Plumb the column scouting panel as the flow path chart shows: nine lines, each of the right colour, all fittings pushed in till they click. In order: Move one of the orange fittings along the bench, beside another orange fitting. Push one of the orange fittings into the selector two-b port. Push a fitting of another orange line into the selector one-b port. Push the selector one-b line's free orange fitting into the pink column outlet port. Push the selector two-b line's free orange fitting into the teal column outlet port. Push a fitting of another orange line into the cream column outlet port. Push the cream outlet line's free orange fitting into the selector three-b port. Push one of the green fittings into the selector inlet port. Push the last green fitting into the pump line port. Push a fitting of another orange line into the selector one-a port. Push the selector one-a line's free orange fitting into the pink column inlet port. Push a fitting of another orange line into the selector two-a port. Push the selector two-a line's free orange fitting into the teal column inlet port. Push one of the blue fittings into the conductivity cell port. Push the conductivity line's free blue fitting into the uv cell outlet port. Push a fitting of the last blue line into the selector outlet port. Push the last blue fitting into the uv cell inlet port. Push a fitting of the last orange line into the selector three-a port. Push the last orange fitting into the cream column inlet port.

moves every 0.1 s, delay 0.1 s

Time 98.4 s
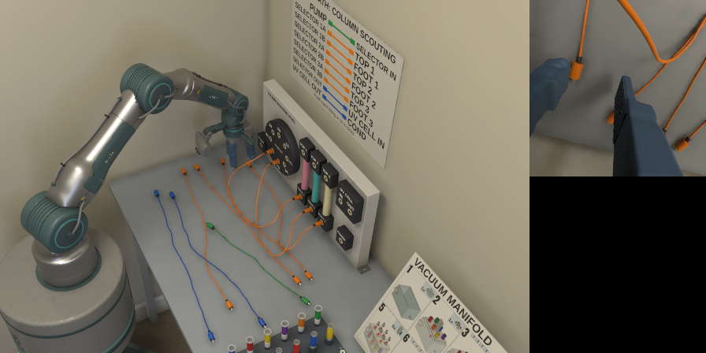C543 R483852640500600500415500448053e431733582

R508505505500505500500
R513509509500507500500
R513510509500507500500
R510510507500505500500
R506509504
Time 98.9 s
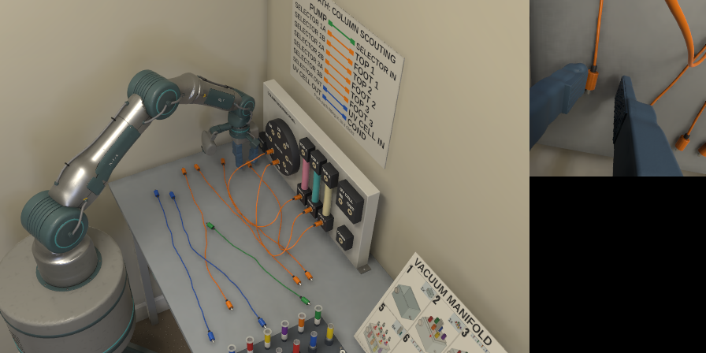C543 R488857644499600500410499456035e435742585

R503508501
R501506499
R498503498500500499495
R494501495
R490500493500500501500
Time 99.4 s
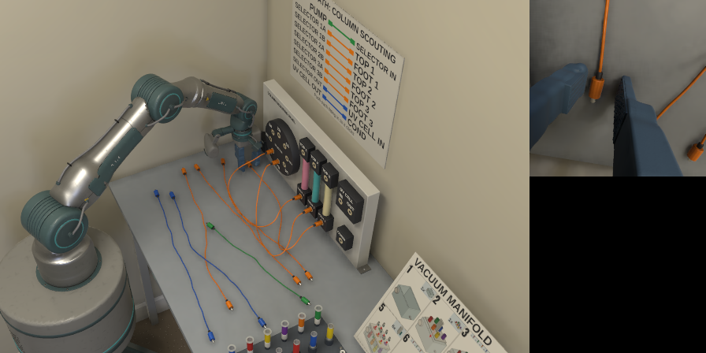C543 R489860645500600500410500457033e436744586

R487500490499500502500
R486501489499500503497
R485502488498500504500
R484503487498500505496
R483503487498500505500
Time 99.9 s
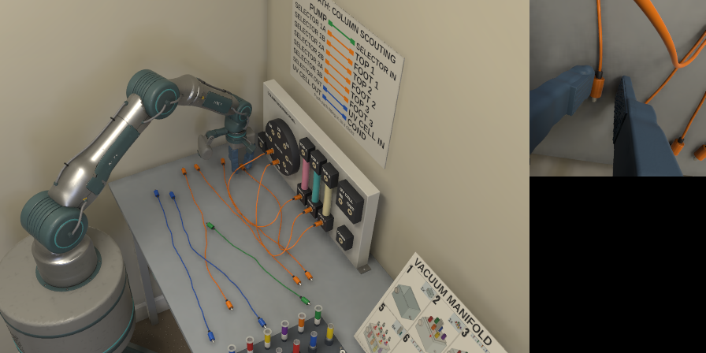C543 R483859641497600499410497456025e434739584

R482504486497500505496
R481504486497500506500
R484501488496500508496
R491500493494500512500
R497500497493500513500
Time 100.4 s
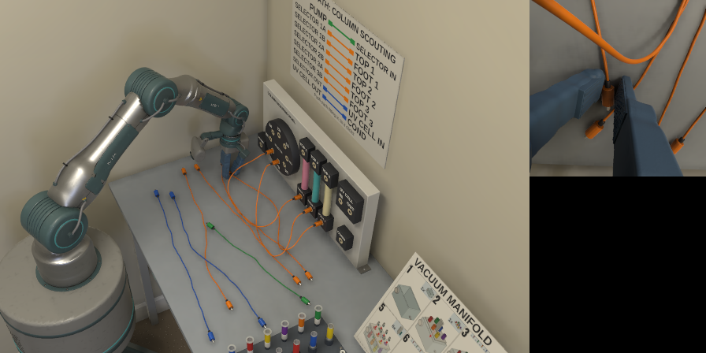C543 R475860635484598492411482457017e434740584

R500500499496500509500
hold
hold
R501500496
R502500494499501500500
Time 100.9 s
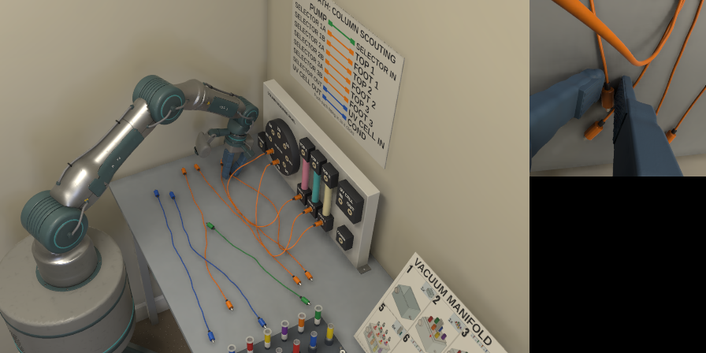C543 R475860635476597489413474458017e437744585

R501500494498504504500
R500501497497507507500
R500501498498506505500
R500501497499502502497
hold
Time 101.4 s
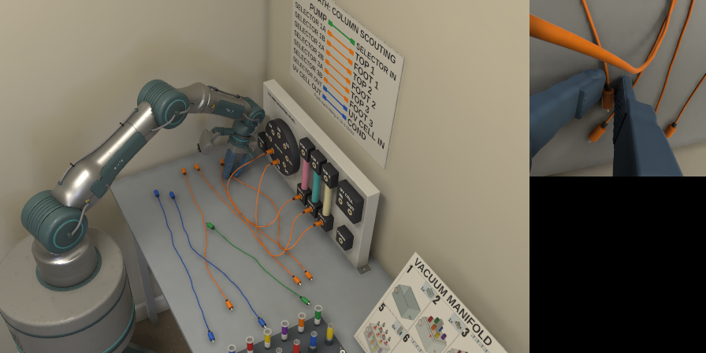C543 R476860634469594488412467465016e439748585

hold
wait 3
R499501499500500500495
hold
R499501499500500500495
hold
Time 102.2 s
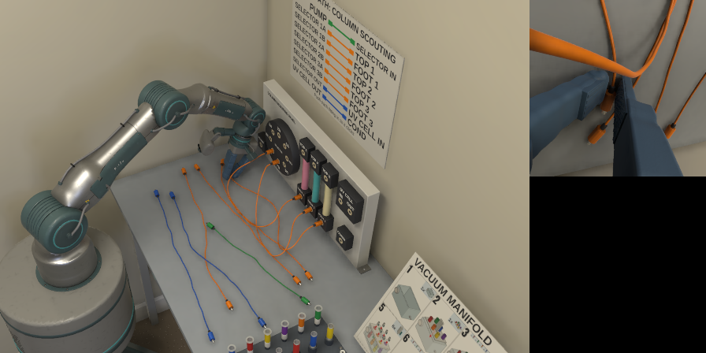C543 R476860634469594487413466465012e440749585

hold
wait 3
R497494497500500499494
R493487495500501499494
R483482490500505498494
R472483483499509496500
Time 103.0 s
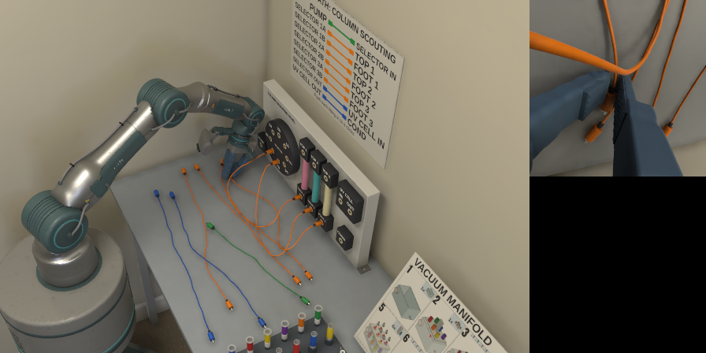C543 R474858633469594487412466465011e439745584

R463487476498513494500
R459492472497516493500
R458496469498518493500
R459498468498518493500
R461498465498518494500
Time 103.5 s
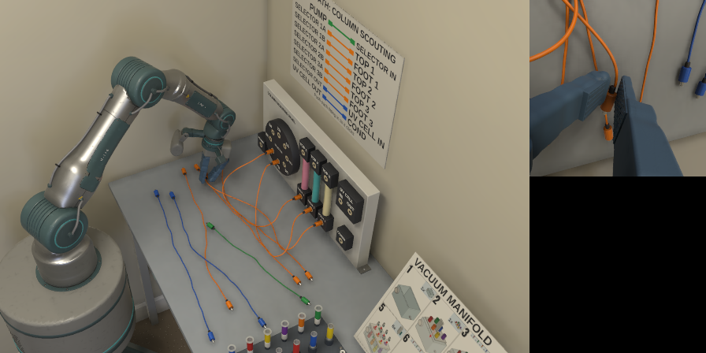C543 R453853619478597492403478493011e423720574

R463498464499518494500
R465497462499519494500
R467497459499519494500
R472496456500518494500
R479494455501518494500
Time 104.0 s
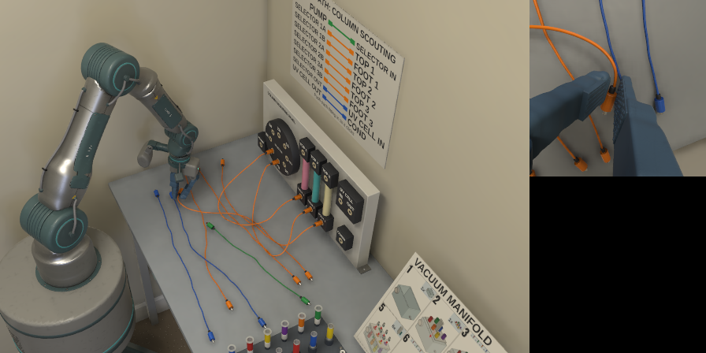C543 R436853601487599496404489525011e413708566

R494491455501519494500
R512488458501519495500
R531486470501518495500
R544485484501518494500
R551486496501519494500
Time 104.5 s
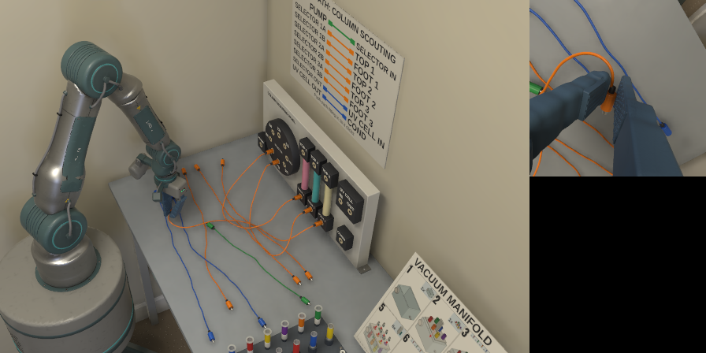C543 R439848579498600502419498559011e409698549

R553487503502519494500
R553488509503519494500
R551489514504518494500
R549490519504517495500
R548492523503514496500
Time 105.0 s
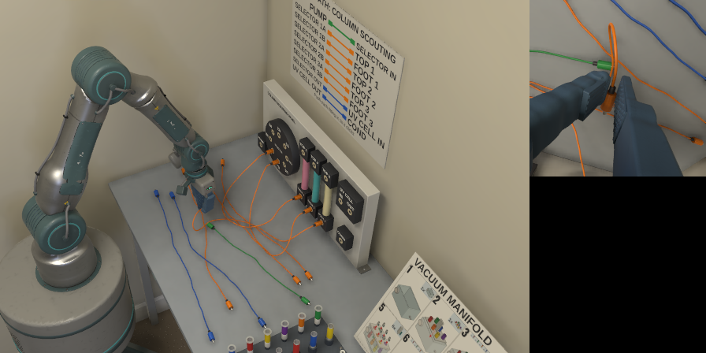C543 R464842582508600505442500581011e415700547

R546493527502508497500
R543494529501503498500
R541494531
R540494532
R539494532501500499500
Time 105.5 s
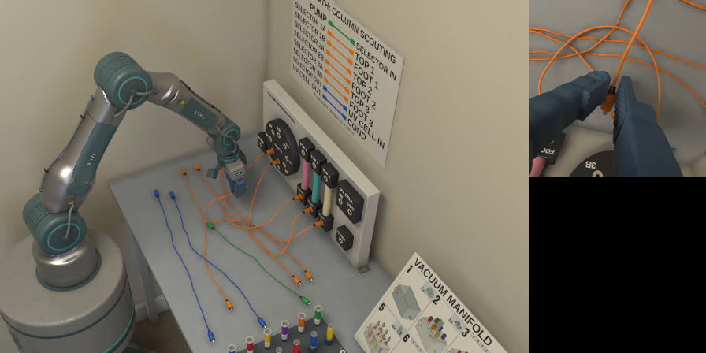C543 R491839598512599506453500589011e428710555

R538493531
R533494527
R528495522
R521496516
R514497510
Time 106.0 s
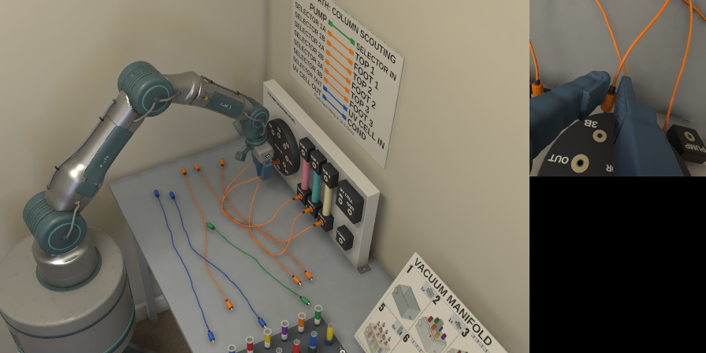C543 R509836613512599507454500589011e436721562

R507498504
hold
R499499499
hold
hold
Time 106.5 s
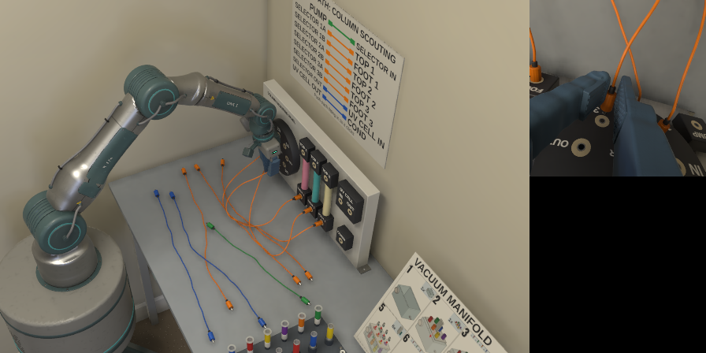C543 R512836615513599507453500589011e437722563

hold
hold
R500499499
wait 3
R501498501
R503498503
R504498503
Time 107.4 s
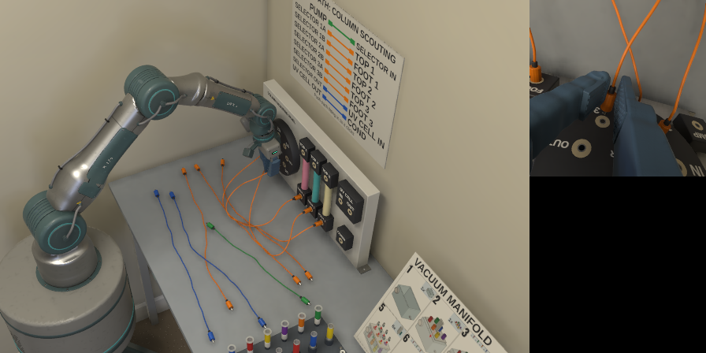C543 R512836615513599507453500589011e438723563

R503499502
R502498501
R502498501
R502498501
R502499501
